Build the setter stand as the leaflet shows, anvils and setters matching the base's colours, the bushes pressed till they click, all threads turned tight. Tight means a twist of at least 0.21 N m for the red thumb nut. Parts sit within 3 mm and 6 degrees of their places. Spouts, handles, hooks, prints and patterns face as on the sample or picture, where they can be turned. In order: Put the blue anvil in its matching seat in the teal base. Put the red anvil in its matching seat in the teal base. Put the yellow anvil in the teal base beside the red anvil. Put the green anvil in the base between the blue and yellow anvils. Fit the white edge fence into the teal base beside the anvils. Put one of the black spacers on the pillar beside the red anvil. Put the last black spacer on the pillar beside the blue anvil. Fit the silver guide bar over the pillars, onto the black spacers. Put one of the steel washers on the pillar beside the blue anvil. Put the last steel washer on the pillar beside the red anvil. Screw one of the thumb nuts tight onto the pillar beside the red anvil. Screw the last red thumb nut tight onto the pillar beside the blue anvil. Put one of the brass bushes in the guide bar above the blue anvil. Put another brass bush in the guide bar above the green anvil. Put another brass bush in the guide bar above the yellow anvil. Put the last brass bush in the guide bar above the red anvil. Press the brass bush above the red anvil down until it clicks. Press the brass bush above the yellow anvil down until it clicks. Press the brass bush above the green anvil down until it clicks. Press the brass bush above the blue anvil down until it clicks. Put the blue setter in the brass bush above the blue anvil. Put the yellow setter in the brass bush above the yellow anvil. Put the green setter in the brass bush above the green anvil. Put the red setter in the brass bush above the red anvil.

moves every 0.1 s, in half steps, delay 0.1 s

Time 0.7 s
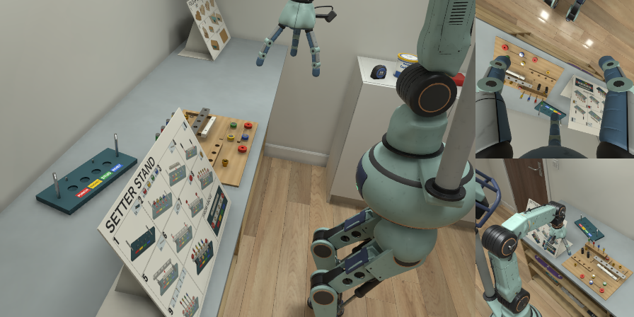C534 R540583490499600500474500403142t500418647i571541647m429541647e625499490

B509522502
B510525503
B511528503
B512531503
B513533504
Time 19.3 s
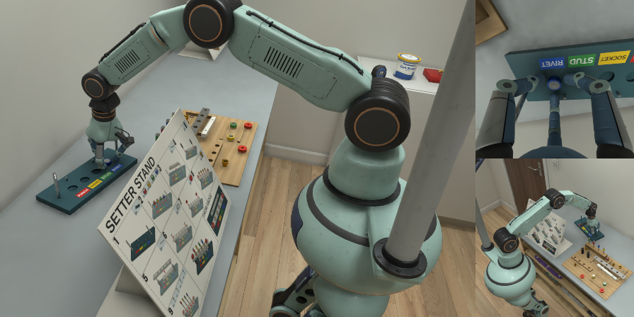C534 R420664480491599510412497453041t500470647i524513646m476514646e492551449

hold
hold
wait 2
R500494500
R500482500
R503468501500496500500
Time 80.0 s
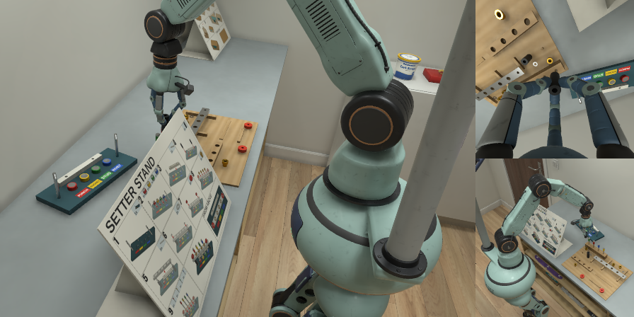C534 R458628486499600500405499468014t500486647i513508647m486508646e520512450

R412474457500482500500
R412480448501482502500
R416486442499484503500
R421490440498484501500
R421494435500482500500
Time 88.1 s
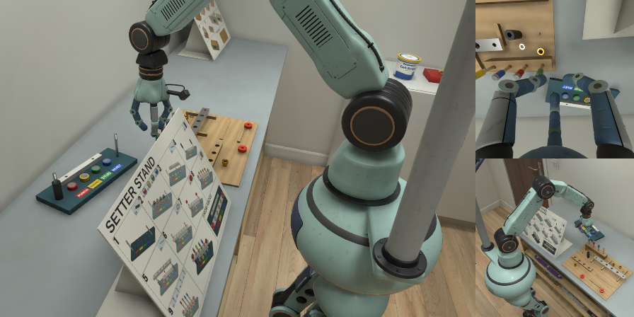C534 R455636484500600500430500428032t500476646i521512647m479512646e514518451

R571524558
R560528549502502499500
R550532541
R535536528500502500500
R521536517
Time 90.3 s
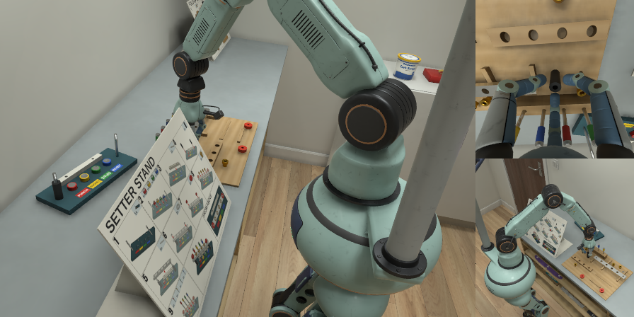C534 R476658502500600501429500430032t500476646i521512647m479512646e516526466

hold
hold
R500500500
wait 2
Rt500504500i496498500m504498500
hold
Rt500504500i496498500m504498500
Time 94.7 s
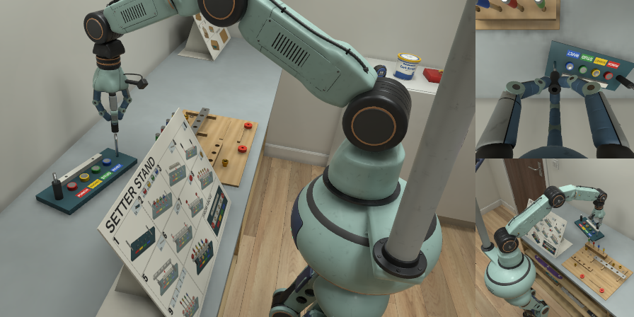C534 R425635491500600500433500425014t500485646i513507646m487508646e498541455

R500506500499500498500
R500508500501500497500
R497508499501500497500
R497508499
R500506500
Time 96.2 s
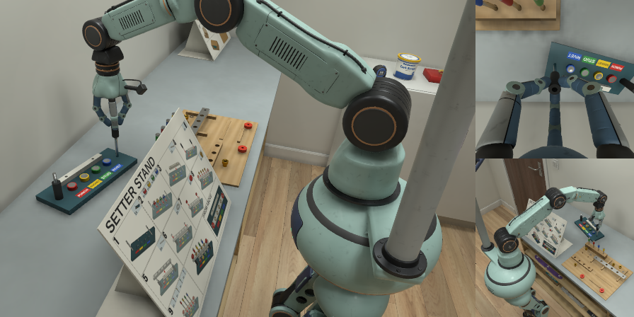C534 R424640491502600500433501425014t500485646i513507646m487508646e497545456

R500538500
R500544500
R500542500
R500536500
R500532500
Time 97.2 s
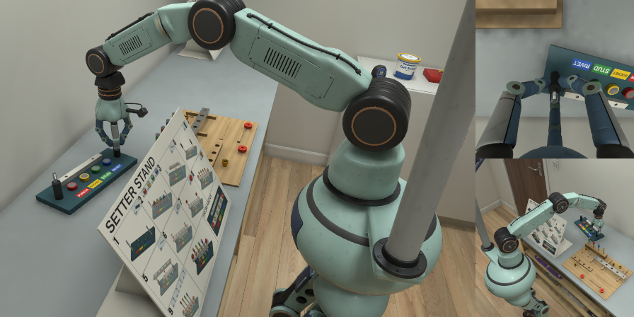C534 R424656491502600500433501425014t500485646i513507646m487508646e494554457

hold
Rt500504498i495497497m504497498
Rt500501500i499500500m501500500
Rt500498500i502501500m498501500
Rt500496500i504502500m497502500
Rt500489500i510506500m491505500
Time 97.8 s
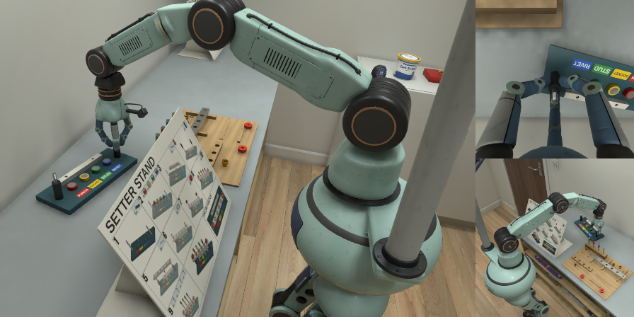C534 R424657491502600501433501425017t500483646i515508647m486509646e494554457

Rt500484500i515509500m486508500
Ri511507500
hold
hold
hold
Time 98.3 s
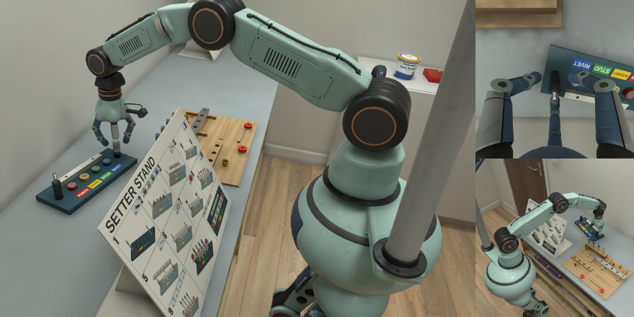C534 R424657491502600501433501425049t500467646i528516647m472516646e494554457

hold
R500498500
R500492500
R500484500
R500472500
R500460500
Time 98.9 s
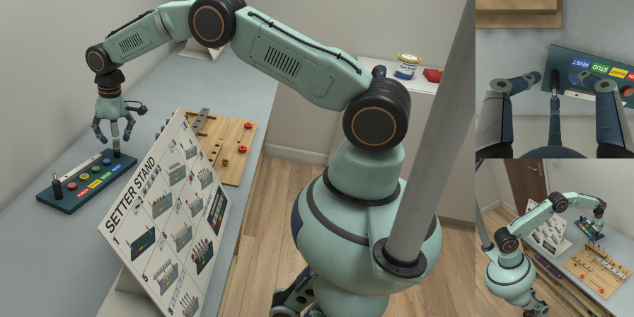C534 R424655491502600501433501425051t500466646i529517647m471517646e494553457

R503446501500504500500
R505436506500510500500
R520436519500518500500
R543448540500524500500
R558462559500528500500
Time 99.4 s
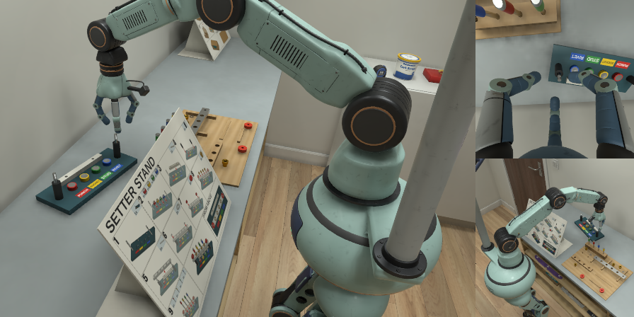C534 R428639494501600501426501433051t500466646i529517647m471517646e498543457

R567478568500530500500
R570488569499530498500
R570494571499530498500
R570500571500532500500
R572504570500532500500
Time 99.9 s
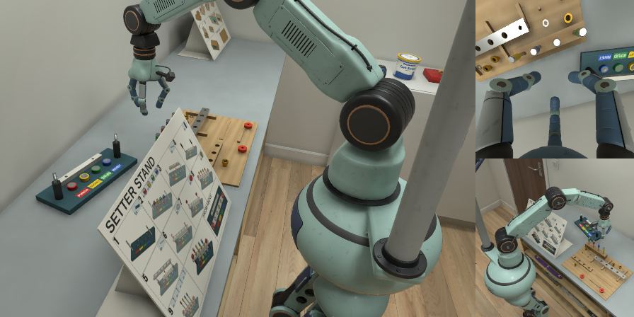C534 R446634513501600500410501456051t500466646i529517647m471517646e508534465

R571510568500528500500
R570514571502530499500
R570518569502530499500
R566524566500528500500
R562534562500530500500
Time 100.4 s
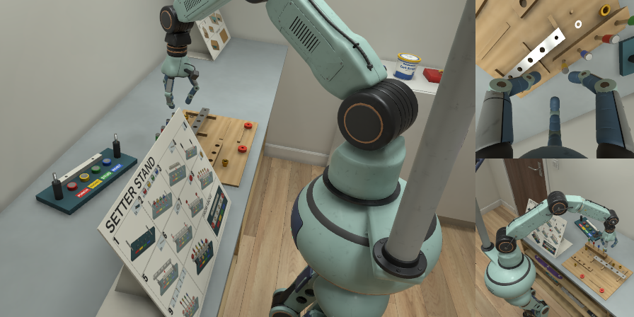C534 R466638532500600500401500484051t500466646i529517647m471517646e517533475

R554542554502530499500
R542546542502530499500
R529550529501530502500
R517548517501526502500
R508540507502520499500
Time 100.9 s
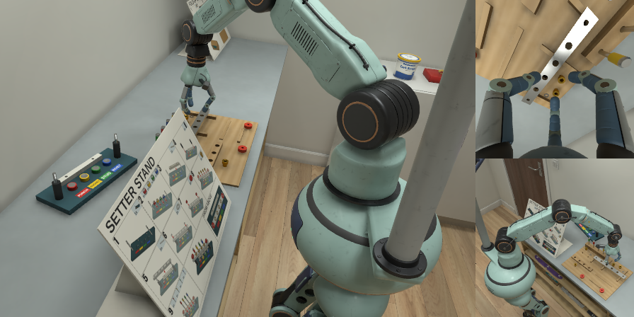C534 R478650544500600499401500512051t500466646i529517647m471517646e522540484

R503534503502514499500
R501526502
R500518500
R500512500
R500508500
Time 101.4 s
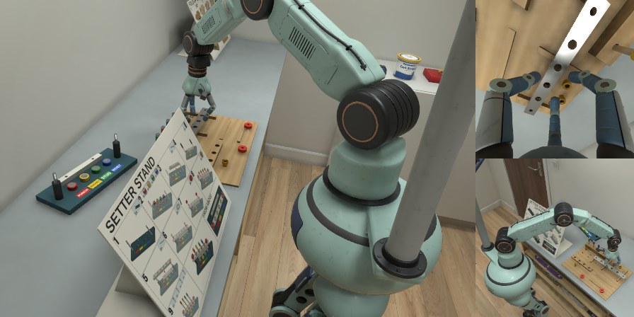C534 R478657545500600500402500520051t500466646i529517647m471517646e521544487

R500504500
hold
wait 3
R500508500t500494500i505503500m495503500
R500514500
R500518500
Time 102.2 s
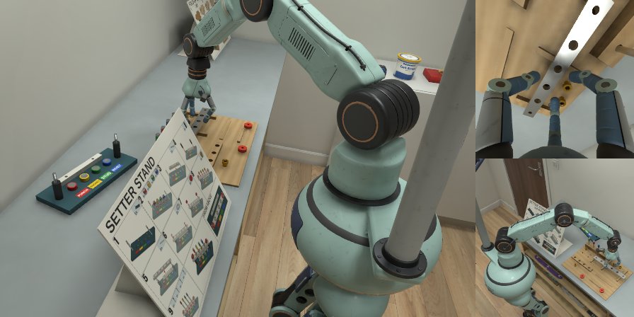C534 R479659545500600500402500520056t500463646i531518647m469518646e521545487

R500520500i502501500
R500518500
R500514500
R500508500
hold
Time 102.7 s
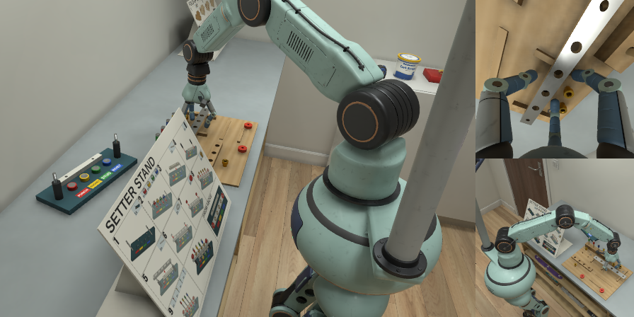C534 R479664545500600500402500520062t500460646i534520647m466520646e520549488

hold
Rt500504500i496497500m504498500
hold
Rt500504500i496497500m504498500
Rt500504500i495498500m503498500
Rt500504500i495498500m503498500
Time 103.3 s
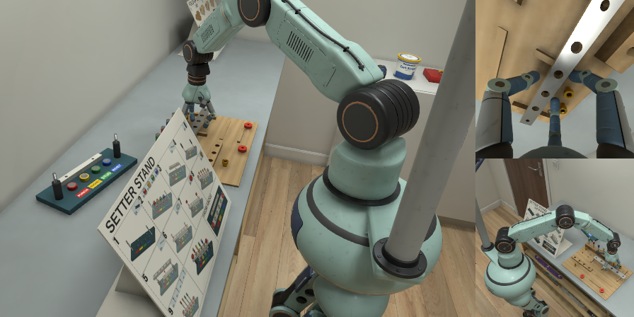C534 R479664545500600500402500520053t500465646i530517647m470518646e520549488

Rt500504500i495498500m503498500
Rt500504500i496497500m503498500
Rt500504500i496497500m503498500
Rt500504501i498499500m503498501
Rt500504501i501500500m499500501
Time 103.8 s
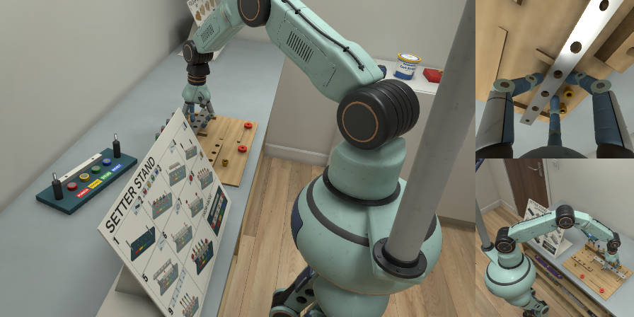C534 R478664545500600500402500520041t500471646i524514647m475515646e520549488

Rt500501500i498499499m500499500
R500502500t500503498i493495498m505497498
Rt500506497i489493496m510494496
Rt500507497
R500498500t500509497i493494497
R500488500i497494498m503496499
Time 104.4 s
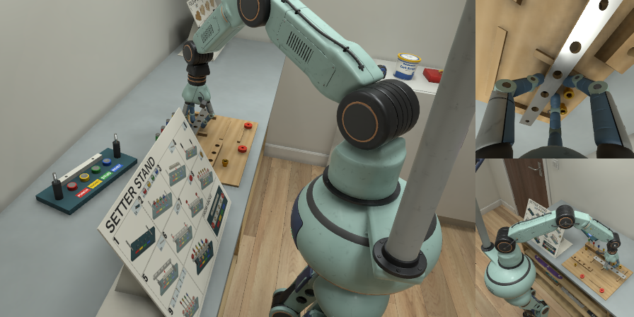C534 R478664545500600500402500520033t500473646i518513645m480513645e520549488

R500474500500502500500t500509497i498493498m501495499
R500458496499504498500
R499446487499506498500
R494436472500506500500
R489430457500504500500i499492498m500494499
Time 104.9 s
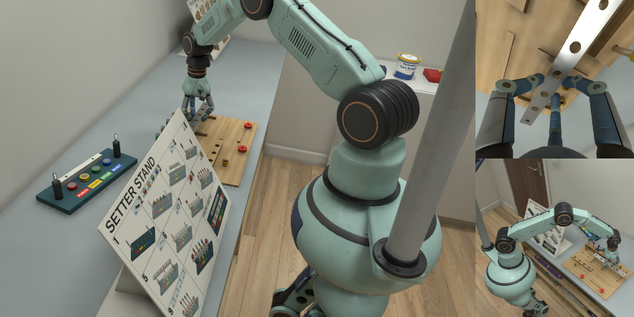C534 R478656543500600500403500523031t500473646i517512645m481513645e521543486

R478430439499506498500
R468438427499506498500
R457448416499506498500
R450458415i500492499m499495500
R442466417499504498500
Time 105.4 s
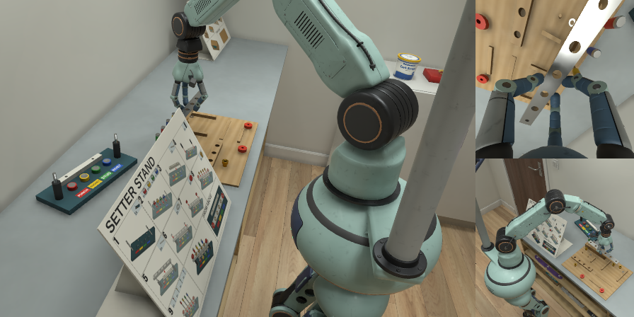C534 R471639526501600500404501528031t500472647i517511645m481512645e520527473

R436470419500506500500
R431476422498506501500
R428482425497506499500
R422486428499506498500
R421488429500504500500
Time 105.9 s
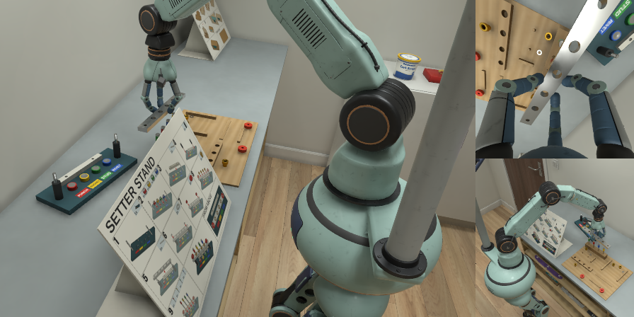C534 R453631504501600500406501533031t500472647i517511646m481512645e513524460

R419490430498504501500
R418492432498506501500
R414496434500506500500
R415500436500504500500
R421506440500504500500
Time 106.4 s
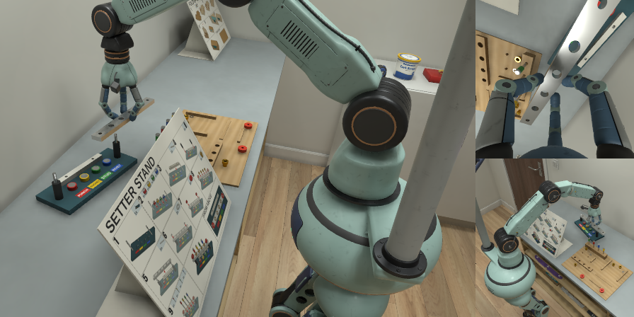C534 R430629484502600499407502538031t500472647i517511646m481512645e502532451

R429512442500506500500
R441518450498506501500
R455524459498506501500
R470530474
R484532485501502502500
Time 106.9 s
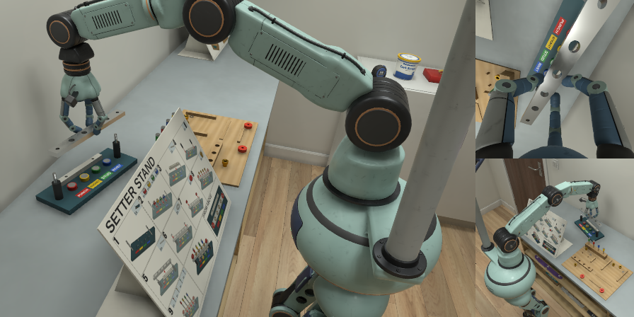C534 R412633469503600499410503543031t500472647i517511646m481512645e491549445

R493526494
R499520498
R500516500
R501510502
R501504502
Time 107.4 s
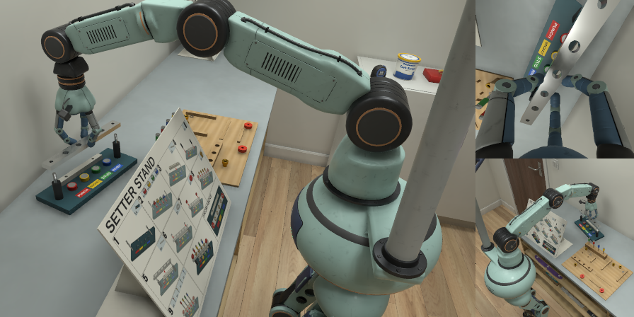C534 R410640467502600499410502544031t500472647i517511646m481512645e489554444

hold
hold
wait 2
R502504499
R503508497500502500500
R505510496
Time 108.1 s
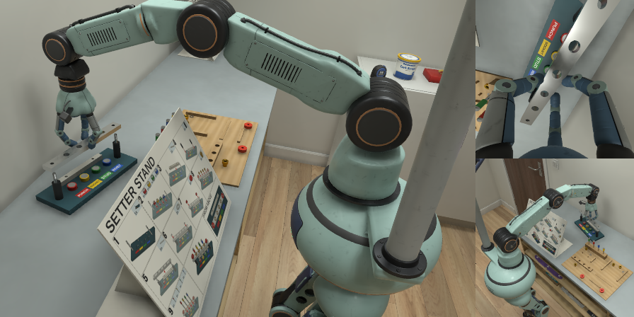C534 R410642467502600499410502544031t500472647i517511646m481512645e489554444

R505510496502504499500
R503510497
R501508497
R500506500
R500504500
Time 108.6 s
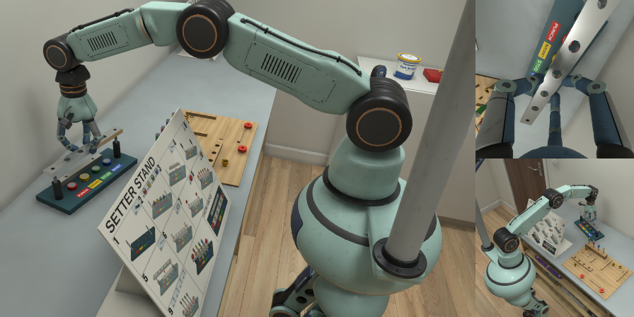C534 R411645466502600500411502546031t500472647i517511646m481512645e489554444

R500504500
R500504500
hold
R500500500
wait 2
R502504499
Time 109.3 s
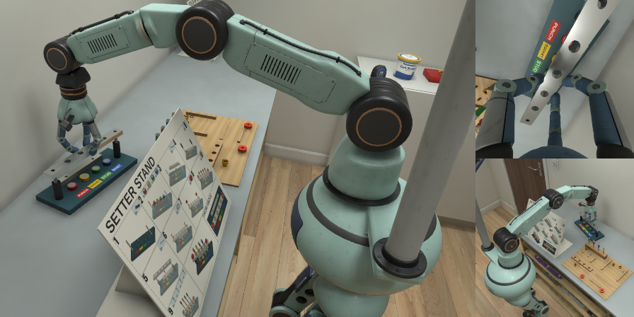C534 R410646466502600500411502546031t500472647i517511646m481512645e489555444

R502512499
R500516500
R500516500
R500512500
R500508500
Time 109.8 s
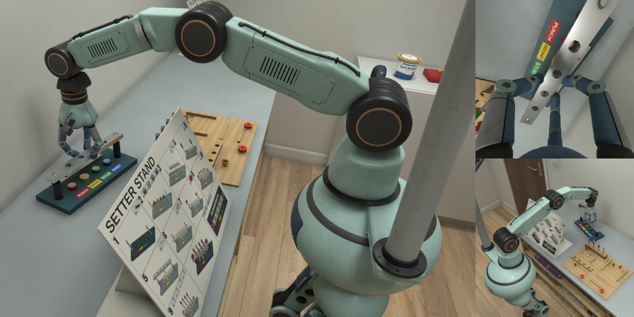C534 R411649466502600500411502546031t500472647i517511646m481512645e488557444

hold
R500500500
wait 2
R500502500
R500506500
R500506500
